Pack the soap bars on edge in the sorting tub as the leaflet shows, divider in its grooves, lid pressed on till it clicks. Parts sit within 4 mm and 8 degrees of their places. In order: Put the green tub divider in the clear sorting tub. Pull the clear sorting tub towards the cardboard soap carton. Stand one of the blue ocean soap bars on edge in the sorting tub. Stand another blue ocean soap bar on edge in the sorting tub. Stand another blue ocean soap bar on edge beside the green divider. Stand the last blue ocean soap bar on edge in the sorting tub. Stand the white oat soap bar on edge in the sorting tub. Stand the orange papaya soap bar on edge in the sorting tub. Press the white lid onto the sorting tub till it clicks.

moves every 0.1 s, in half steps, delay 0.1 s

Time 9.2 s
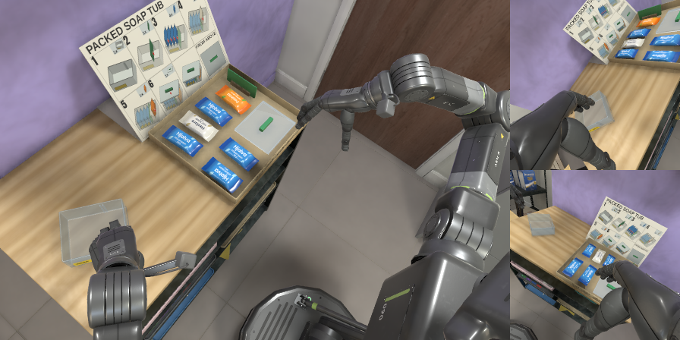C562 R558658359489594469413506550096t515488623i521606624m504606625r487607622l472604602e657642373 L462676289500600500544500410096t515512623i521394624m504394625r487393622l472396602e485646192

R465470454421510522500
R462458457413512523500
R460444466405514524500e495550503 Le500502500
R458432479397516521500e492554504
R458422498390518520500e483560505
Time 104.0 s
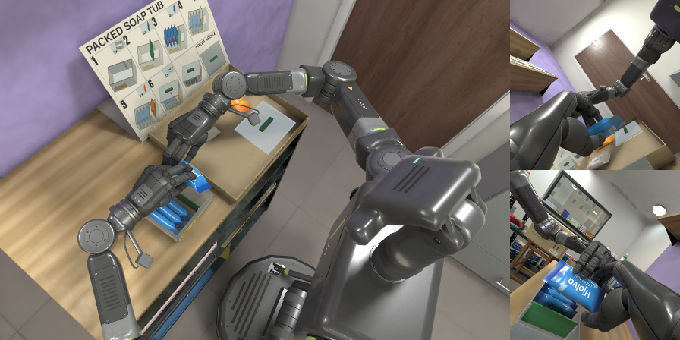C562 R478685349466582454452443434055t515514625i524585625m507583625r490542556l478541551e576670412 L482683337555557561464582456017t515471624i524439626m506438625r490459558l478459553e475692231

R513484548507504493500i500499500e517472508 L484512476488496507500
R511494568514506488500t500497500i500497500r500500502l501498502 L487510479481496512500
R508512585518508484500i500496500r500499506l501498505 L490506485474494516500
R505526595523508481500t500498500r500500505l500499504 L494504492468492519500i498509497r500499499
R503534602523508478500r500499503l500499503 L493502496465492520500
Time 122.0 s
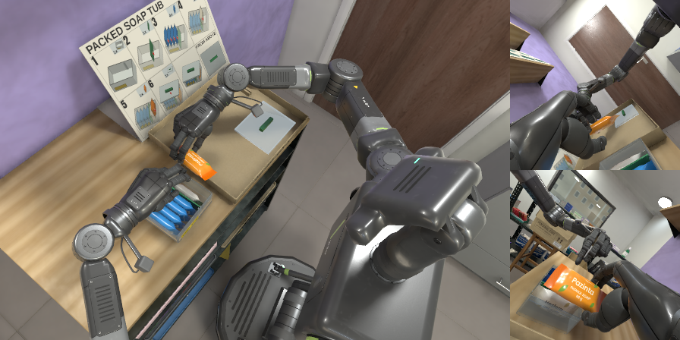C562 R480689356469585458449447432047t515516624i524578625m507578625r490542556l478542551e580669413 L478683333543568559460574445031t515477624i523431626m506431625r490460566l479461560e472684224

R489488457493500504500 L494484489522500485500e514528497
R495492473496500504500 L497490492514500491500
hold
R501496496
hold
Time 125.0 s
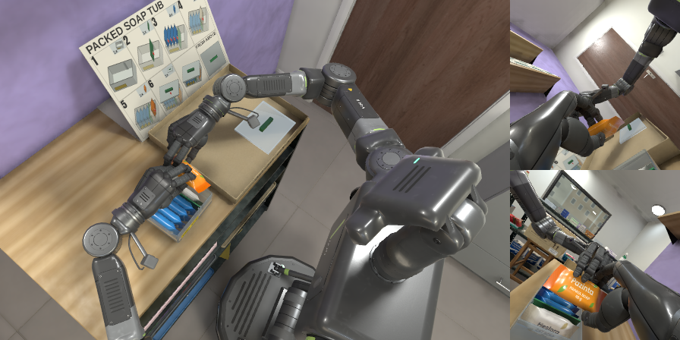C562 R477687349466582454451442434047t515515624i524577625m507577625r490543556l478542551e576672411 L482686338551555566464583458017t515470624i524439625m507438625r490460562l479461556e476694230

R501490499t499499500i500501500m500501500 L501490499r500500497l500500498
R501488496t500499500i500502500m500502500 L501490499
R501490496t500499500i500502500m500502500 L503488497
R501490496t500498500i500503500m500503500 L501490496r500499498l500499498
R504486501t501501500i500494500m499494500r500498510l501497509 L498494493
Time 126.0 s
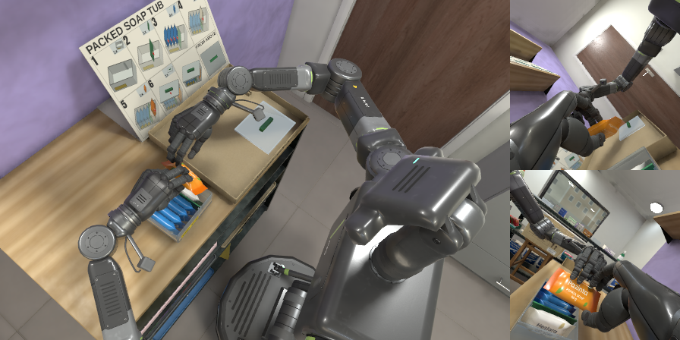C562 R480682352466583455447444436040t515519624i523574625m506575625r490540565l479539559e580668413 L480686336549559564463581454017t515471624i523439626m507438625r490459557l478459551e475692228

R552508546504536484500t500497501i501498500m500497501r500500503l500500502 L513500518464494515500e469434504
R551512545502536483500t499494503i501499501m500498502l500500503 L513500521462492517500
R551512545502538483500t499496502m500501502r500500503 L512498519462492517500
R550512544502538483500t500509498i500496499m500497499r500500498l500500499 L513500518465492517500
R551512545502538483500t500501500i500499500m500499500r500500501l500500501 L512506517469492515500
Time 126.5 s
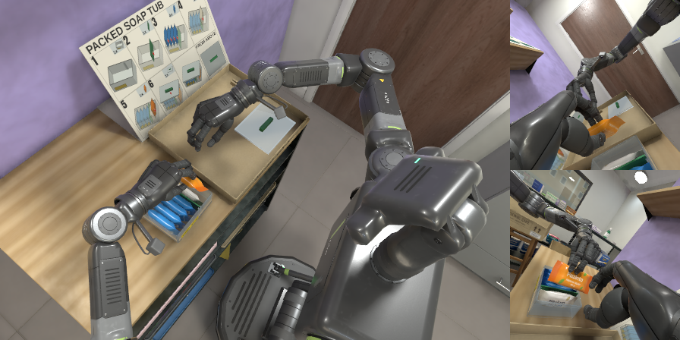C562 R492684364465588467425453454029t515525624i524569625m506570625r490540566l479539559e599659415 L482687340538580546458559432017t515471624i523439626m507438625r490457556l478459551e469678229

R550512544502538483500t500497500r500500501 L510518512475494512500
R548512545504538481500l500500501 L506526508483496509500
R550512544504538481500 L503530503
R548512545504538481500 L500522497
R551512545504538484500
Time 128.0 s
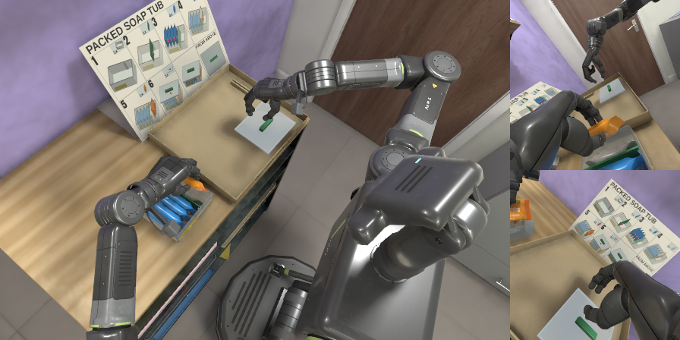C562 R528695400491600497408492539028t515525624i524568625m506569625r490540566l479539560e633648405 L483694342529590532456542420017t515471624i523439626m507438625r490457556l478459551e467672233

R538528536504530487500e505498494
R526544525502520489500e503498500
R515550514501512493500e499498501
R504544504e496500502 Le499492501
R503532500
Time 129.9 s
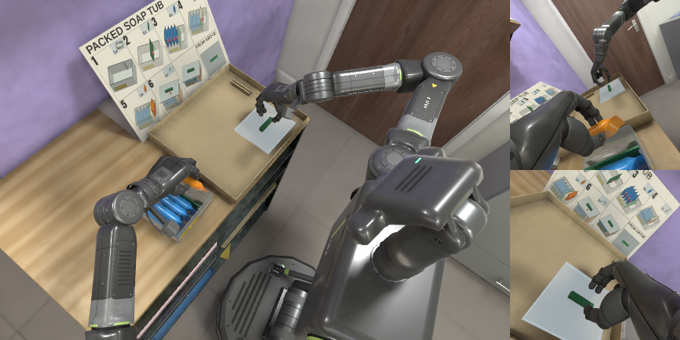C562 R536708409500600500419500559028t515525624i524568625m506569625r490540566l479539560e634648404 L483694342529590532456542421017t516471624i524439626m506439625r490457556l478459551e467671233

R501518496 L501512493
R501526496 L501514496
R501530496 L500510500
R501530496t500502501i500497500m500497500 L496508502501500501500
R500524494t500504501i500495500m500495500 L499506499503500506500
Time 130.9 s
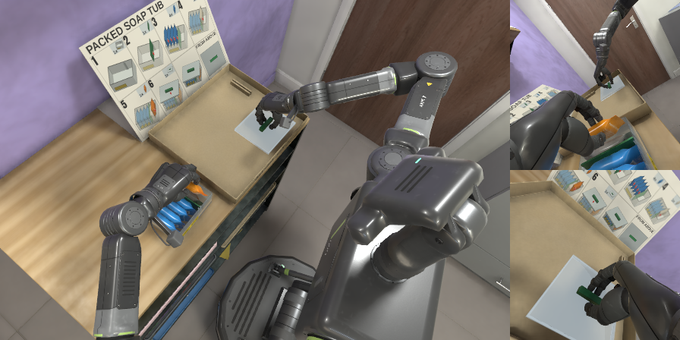C562 R536717408501600500419500559016t515531625i524562626m506562625r490540566l479539560e632648405 L483699341523590538454544423017t516471624i524439626m506439625r490457556l478459551e468675230

Rt500506500i500494500m500495500 L513502518465500522500e486428553
Rt500504499i500498499m500498499 L512506517464500524500e489424561
R501500499t501511496i499496497m500496497r500500498l500500498 L510508515465500522500
Rt501517494i498493497m499494496r500500497l501500497 L509512511470500521500
Rt501518493i498492497m499492496 L506506505481500512500
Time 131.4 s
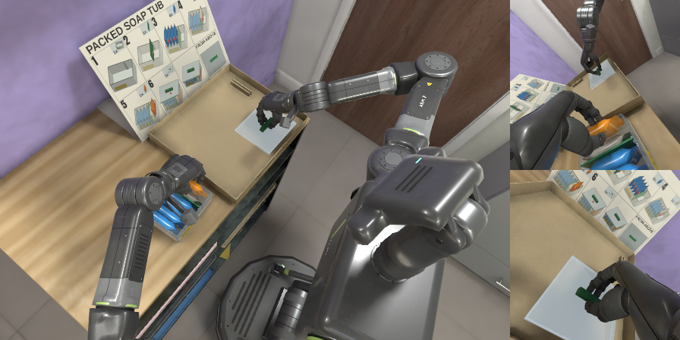C562 R536717408500600500419500559011t515533625i524558626m506559626r490540566l478539559e632648405 L485701344508599514449516416017t516471624i524439626m506439625r490457556l478459551e466660241

Ri498491497r500500497l501501497 L503502500492500506500
Rr500500497
Rl500500498
Rr500500497l500500498
hold
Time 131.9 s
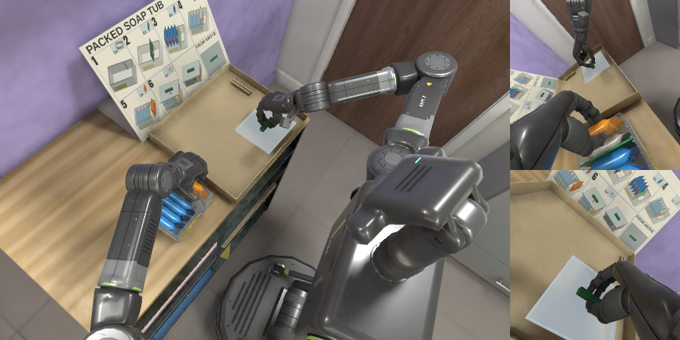C562 R536717408500600500419500559009t515534624i524558625m506558625r490540561l479540554e632648405 L486702345502600506448506415017t516471624i524439626m506439625r490457556l478459551e466657245

R500496497r500500497l500501498
R500492497 L500504500501502501500
R500484497 L501512501502504504500
R500470497r500501498l500501498 L501516501
R501458499 L503514500t501487496i499507497m499505497
R500450497 L501508499t500496499i500503499m500502499
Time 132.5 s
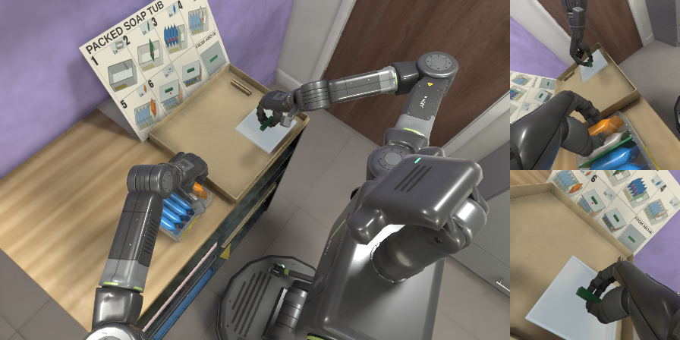C562 R536714408500600500419500559009t515534624i524558625m506558625r490540558l479541552e632648405 L486704345500600506447505416017t516471624i524439626m506439625r490457556l478459551e466658246

R498446496r499501499 Lt500501500i500499500m500499500
R491448489 Lt500501500i500498500m500499500
R482454478 L500496497t500501500i500497500m500498500
R466464463r500502500 L501484499t500501500i500497500m500497500
R453472451501498501500 L500468497t500505500i500493500m500493500r500501501l500501501
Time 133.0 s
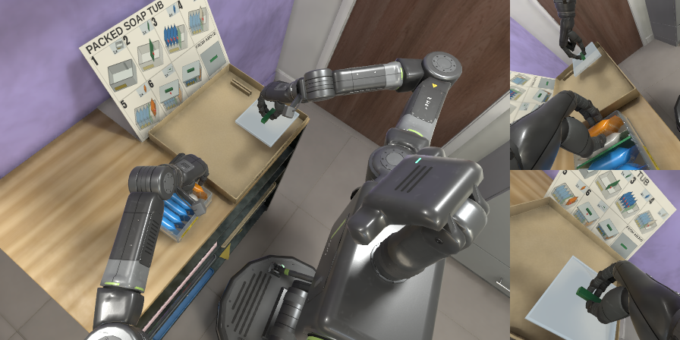C562 R535703406500600500419500559009t515534624i524558625m506558625r490542556l478542551e633648405 L486705345500600506447505416021t515473624i524437626m506437625r490457556l478459551e466658246

R446478441 L493450490i499492500r500501502l501503503
R443480435501496501500 L481444477500498500500t500502500i500494500r500502506l500501504
R441480434 L460458455497496500500i500498499r500501504l500501503e494474459
R440482433500496500500 L443476435497492500500l500499504e494484442
R440482435e396516520 L429494420496492499500r500502503l501501504e495496429
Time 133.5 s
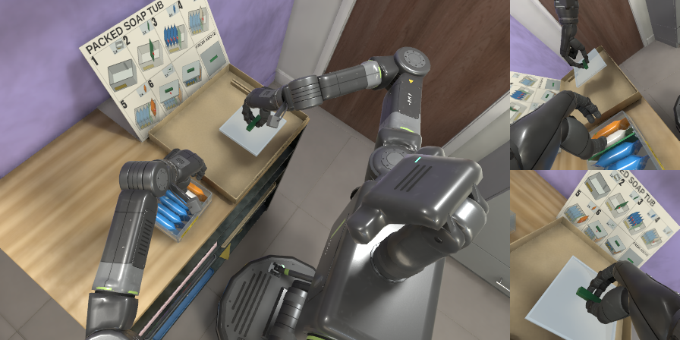C562 R522698393499600501418499557009t515534624i524558625m506558625r490543556l478542551e615654413 L482696342500600506448505415032t515477624i524429626m506430625r490459561l478460554e465654242

R440482435501498501500e394512513 L424502415496492499500r500502503e498504427
R440480435501498501500 L419506411496490499500r500501503l501501503e500504426
R441480434501496501500 L421506412497490500500r500500502
R447482439 L424506412496490502500
R454484446 L429504417494492500500r500499501
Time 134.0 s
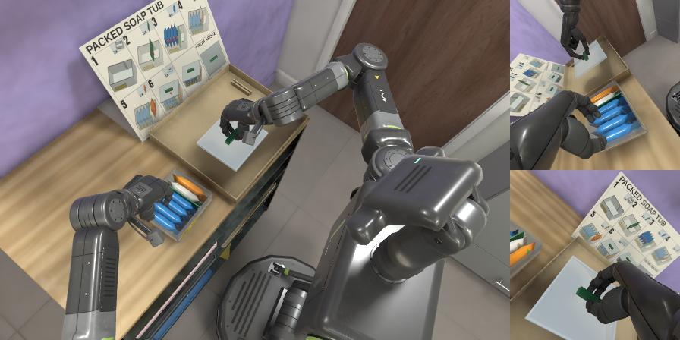C562 R508694378499600501417499555009t515534624i524558625m506558625r490543556l478542551e588657415 L464696322500600503454503411032t515476624i524430625m506430625r490461564l479461559e465654225

R465488459499498501500 L443502435496494499500r500499501
R476492470 L459502453497496500500
R490494485 L481500477
R497496494501500501500 L494498489
hold
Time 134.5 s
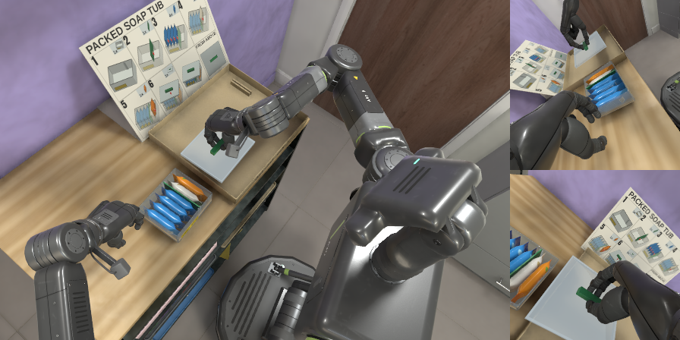C562 R500692369499600501416498554009t515534624i524558625m506558625r490543556l478542551e574658413 L451697308500600500459500409032t515476624i524430625m506430625r490460566l479461560e466655215

hold
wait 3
L503498500
hold
hold
L503498500
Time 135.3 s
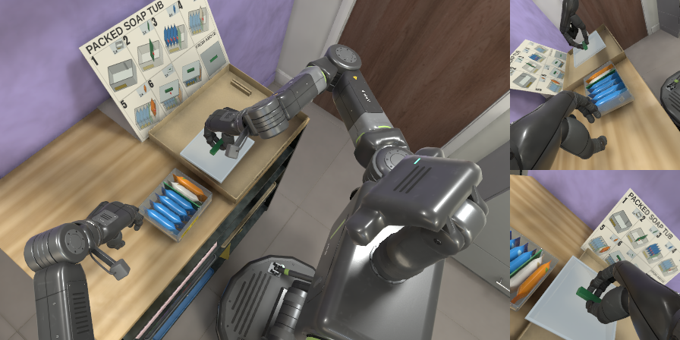C562 R500692369498600501416498554009t515534624i524558625m506558625r490543556l478542551e574658413 L451697308500600500459500409032t515476624i524430625m506430625r490460566l479461560e466655215

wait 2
R494498486
R482500472
R466502449499500499500e431498480
R452504431
R442504416499498499500
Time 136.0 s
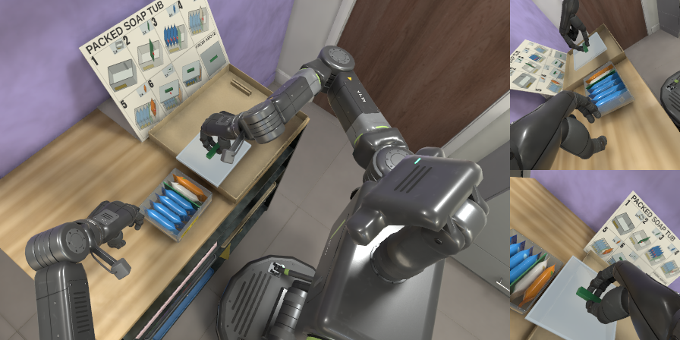C562 R496692365498600501416498554009t515534624i524558625m506558625r490543556l478542551e567659411 L452697308500600500459500409032t515476624i524430625m506430625r490460566l479461560e466655215

R439504413
R439504413
R442504413499500501500e407502438
R448510421497500500500e422502440 Le500494500
R455514434e439504445
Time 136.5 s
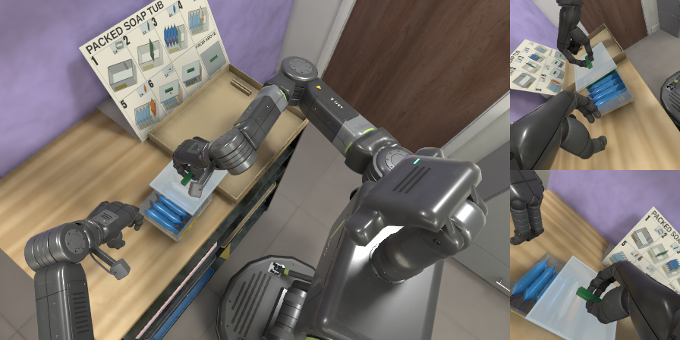C562 R482694344499600500416499553009t515534624i524558625m506558625r490543556l478542551e543660398 L451697308500600500459500409032t515476624i524430625m506430625r490460566l479461560e466655215

R470522456
R485528475
R496526493
R501520499t502516495i498490497
hold
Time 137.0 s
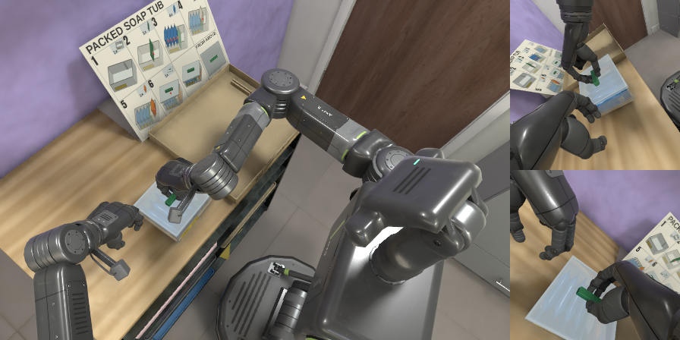C562 R475700334500600499415500553009t515534624i524558625m506558625r490543556l478542551e534662390 L451697307500600500459500409032t515476624i524430625m506430625r490460566l479461560e466654215

hold
hold
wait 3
R503498503
hold
hold
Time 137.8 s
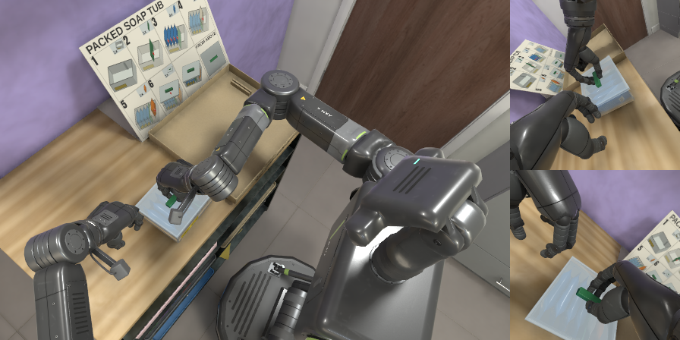C562 R475701334499600499415500553009t515534624i523558626m506558625r490543556l478542551e535663390 L451697307500600500459500409032t515476624i524430625m506430625r490460566l479461560e466654215

hold
R497498500500500494500
R493500499498500490500
R493502499500500492500
R499506499
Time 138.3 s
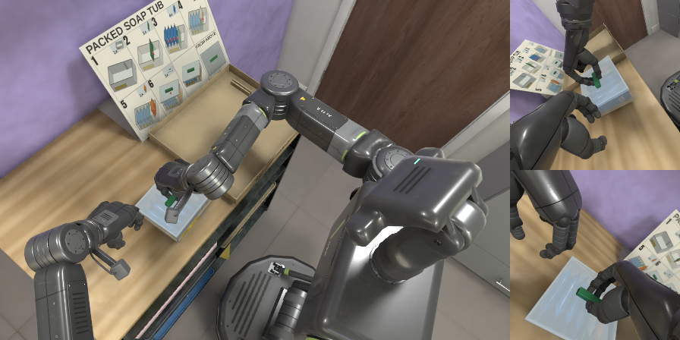C562 R474701334503600498416504553009t515534624i523558626m506558625r490543556l478542551e534663390 L451697307500600500459500409032t515476624i524430625m506430625r490460566l479461560e466654215

R507506501
R513504504
R513502504499500504500
R509502503499500507500
R506504500497500509500
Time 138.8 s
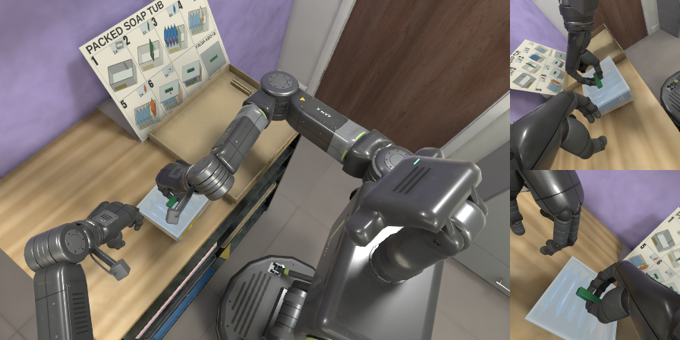C562 R475703335503600499415503553009t515534624i523558626m506558625r490543556l478542551e534664390 L451697307500600500459500409032t515476624i524430625m506430625r490460566l479461560e466654215

R503504500499500510500
R503506500
R501508501
R501510501
R501514501
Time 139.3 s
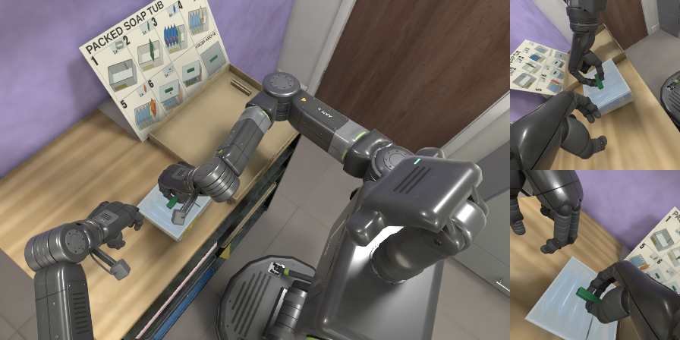C562 R475704335498600498415499553009t515534624i523558626m506558625r490543556l478542551e536665391 L452697307500600500459500409032t515476624i524430625m506430625r490460566l479461560e466654215

R501520501
R501524501
Rt502518494i499492497
L499498501
R501516501
R501508501
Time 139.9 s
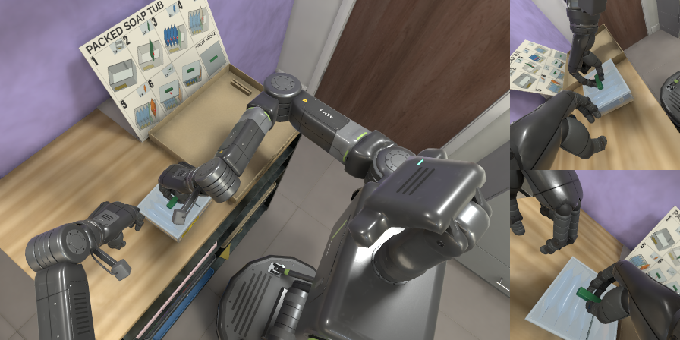C562 R475704335497600497415499553009t515534624i523558626m506558625r490543556l478542551e536666391 L452697307500600500459500409032t515476624i524430625m506430625r490460566l479461560e466654215

R501502501
R503498500
R503494500
R503492500e497488500
hold
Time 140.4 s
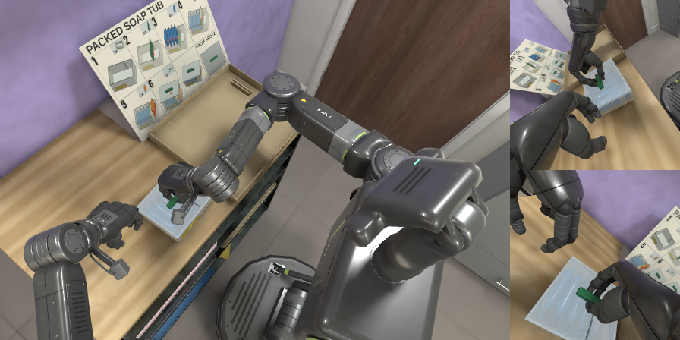C562 R475704335498600498415500553009t515534624i524558625m506558625r490543556l478542551e536666391 L451697308500600500459500409032t515476624i524430625m506430625r490460566l479461560e466654215

R503492500
hold
R501492501
hold
hold
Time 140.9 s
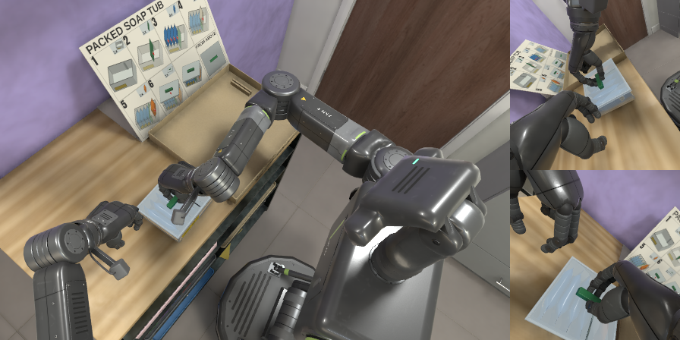C562 R475704335498600498415499553009t515534624i524558626m506558625r490543556l478542551e536665391 L451697308500600500459500409032t515476624i524430625m506430625r490460566l479461560e466654215

hold
Rt502517495
R503496500t501508498i499496499m500496499
R503498500t500500499i500501500m500501500
R503502500t500499500
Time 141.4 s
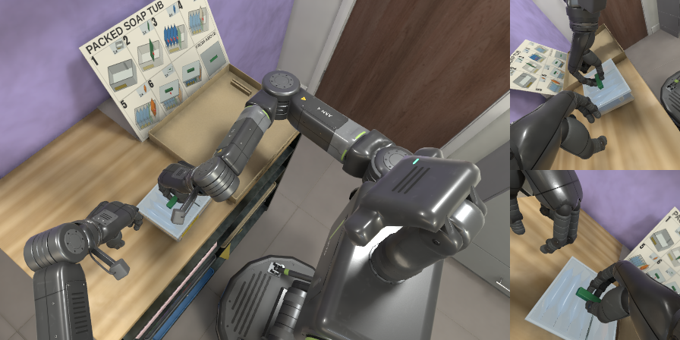C562 R475704335498600498415499553010t515533625i524558626m506558625r490543556l478542551e536665392 L451697308500600500459500409032t515476624i524430625m506430625r490460566l479461560e466654215

R503502500t500499500i500502500m500502500
R503500500t500498500i500502500m500502500
R503496500t500497500i500503500m500503500
R503486500t500492500i500508500m500508500r500500503l501498502
R503472500t500494500r500498506l500498505
R506454503r500499504l500499504
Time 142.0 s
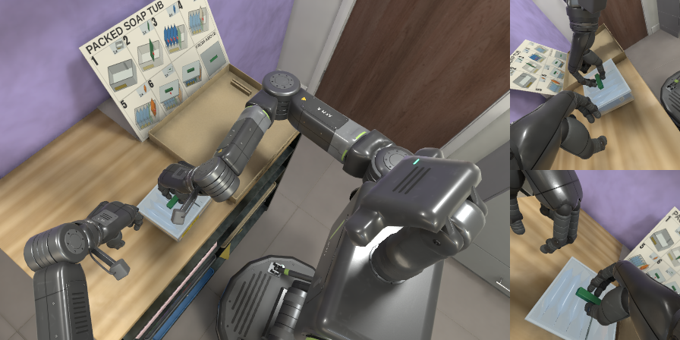C562 R475703335498600498415499553019t515529625i524563626m506563625r490543557l478541551e536664392 L451697308500600500459500409032t515476624i524430625m506430625r490460566l479461560e466654215

R513440507t500499500r500498506l500499503
R526434516r500498504l500500502e512458517
R538436524e525436529
R551438531r500500502l500500502e539420537
R558440535e548430539
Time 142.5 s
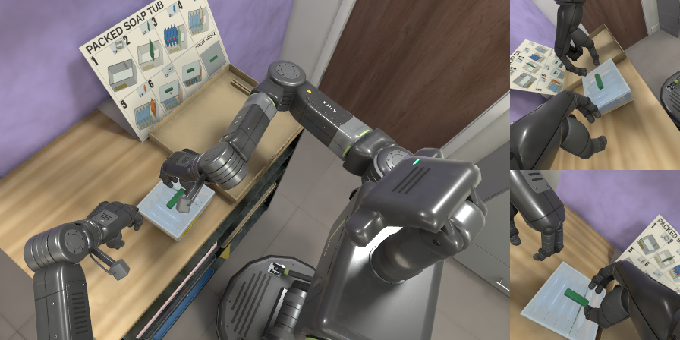C562 R479691337498600498415499553028t515525625i524568626m506568626r490540565l478539556e538656394 L451697307500600500459500409032t515476624i524430625m506430625r490460566l479461560e466654215

R559442536l501500502e554444539
R553448534e553444531
R542458528l501500502e546454524
R532470519
R516486509
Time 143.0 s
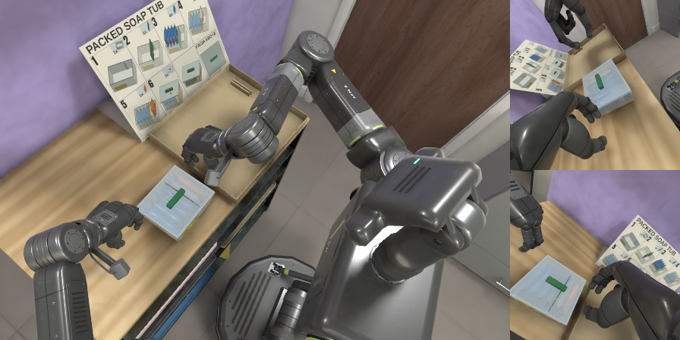C562 R491678345497600498415499553028t515525625i524568626m506568626r490541566l479539559e550641403 L451697308500600500459500409032t515476624i524430625m506430625r490460566l479461560e466654215

R506492503
hold
hold
hold
hold
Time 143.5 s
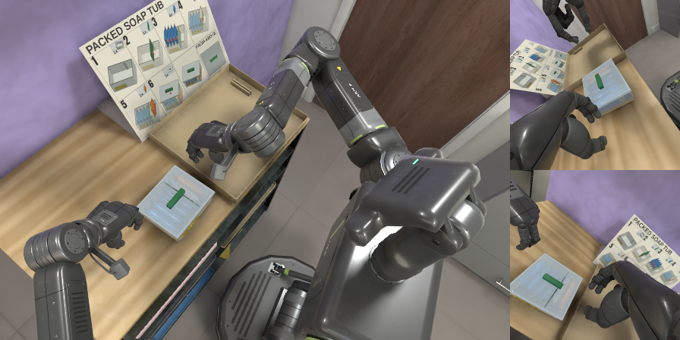C562 R493677347498600498415499553028t515525625i524568626m506568626r490541566l479539560e552640404 L451697308500600500459500409032t515476624i524430625m506430625r490460566l479461560e466655215

hold
hold
hold
hold
hold
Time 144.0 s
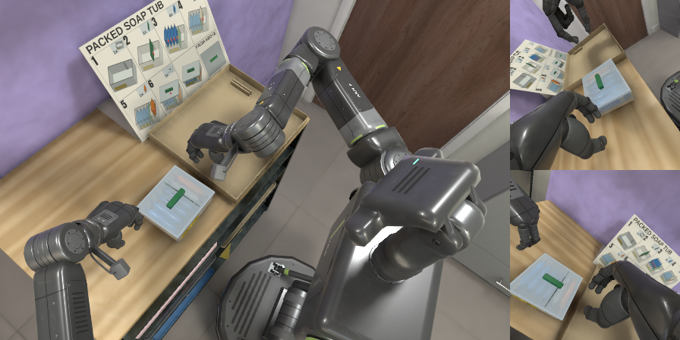C562 R493677347498600498415499553028t515525625i524568626m506568626r490541566l479539560e552640404 L451697308500600500459500409032t515476624i524430625m506430625r490460566l479461560e466655215

done
